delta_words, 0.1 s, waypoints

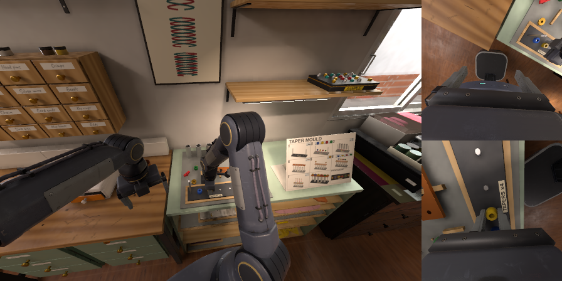R -4 701 431, 0 100 0, 1 0 -100, 26. L -213 462 258, 0 100 0, 88 0 48, 110. Base. Camera 738, 0 63 77, 100 0 0

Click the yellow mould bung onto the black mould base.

R right 1 up 2 tipaway 0 open 12 L down 1 away 1 B500500500
